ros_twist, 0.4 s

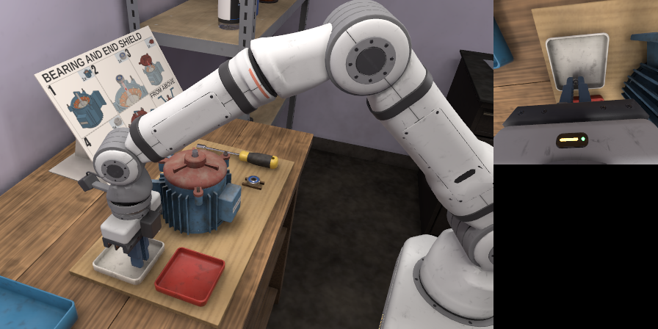R 602 264 40, -1 0 -100, 14 -99 0, 9. Camera 227 622 602, 35 -74 -57, -89 -46 5

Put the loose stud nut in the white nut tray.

twist: {linear: {x: -0.001, y: 0.001, z: -0.022}, angular: {x: 0.00, y: 0.00, z: 0.00}}
gripper: {position: 0.000}
